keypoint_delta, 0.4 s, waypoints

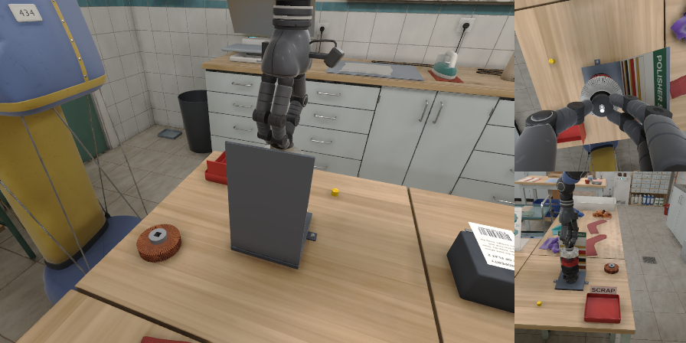R 52 211 465, -1 100 0, -54 0 -84, 23, tips 0 -23 175, 15 24 177, -15 22 177. Camera 460, 1 54 84, 100 -1 0

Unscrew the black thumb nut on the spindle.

R499497499471501490528501507t500524489i500480492m500481493
